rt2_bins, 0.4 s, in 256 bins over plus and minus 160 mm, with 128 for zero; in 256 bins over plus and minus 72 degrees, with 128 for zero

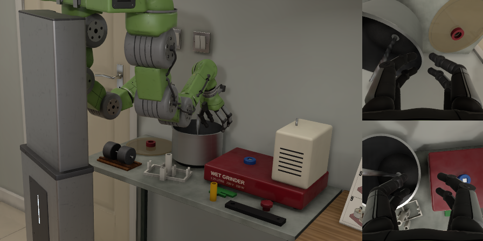R 600 106 195, 40 10 -91, 24 -97 0, 60, tips 18 -38 147, 18 38 147, -18 38 146, -18 -38 147. L 545 320 179, 40 13 -91, -30 95 0, 24, tips 18 20 146, 18 -20 146, -18 -19 146, -18 20 146. Base. Camera -639 -1288 784, 58 76 -30, 80 -60 3

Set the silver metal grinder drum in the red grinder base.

0 134 137 116 128 127 133 133 128 128 128 128 128 128 128 128 128 128 128 128 128 128 128 128 128 128 206 128 128 128 128 128 128 128 128 128 128 128 128 128 128 128
